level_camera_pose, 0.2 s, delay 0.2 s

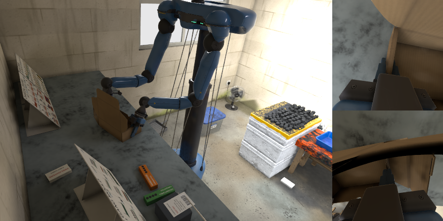R -333 826 1268, -1 100 -1, -76 0 65, 0. L -157 875 1110, -34 86 -39, -76 0 65, 14. Base. Camera 1739, 4 52 85, 100 -8 0
R417707567499600499424500565000 L461719528466586461424500565014 B500500500

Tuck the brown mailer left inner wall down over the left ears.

R417708567501600500424501565005 L460723527466585460424501565029
